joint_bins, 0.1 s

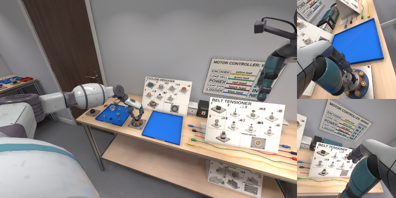R joints 98 22 -50 106 51 -115 60, 694 0 482, 0 0 -100, 100 0 0, 119, tips 21 -13 152, 30 130 154, 6 130 155. L joints 34 79 -28 89 110 -50 -52, 613 588 73, 3 -2 -100, -74 67 -3, 16, tips 22 -39 153, 35 -76 155, 9 -76 155. Torso joints 519. Camera 154 59 665, 64 56 -53, 66 -75 0

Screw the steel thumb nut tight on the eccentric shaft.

128 128 128 128 128 128 128 255 128 128 128 128 128 128 128 128 128 143 115 127 112 127 93 93 3 128 128 128 128 128 128 128 128 128 128
